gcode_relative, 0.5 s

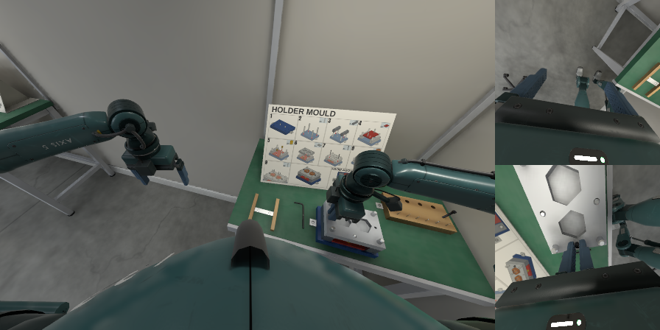R 334 -252 89, 0 0 -100, -97 24 0, 9. L 400 248 161, 0 0 -100, 0 -100 0, 110. Base. Camera 108 1 554, 67 1 -74, 1 -100 0

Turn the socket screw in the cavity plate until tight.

T1 G91 G1 X0.2 Y0.9 Z-0.1 A0.3 B0.1 C0.5 S23.9
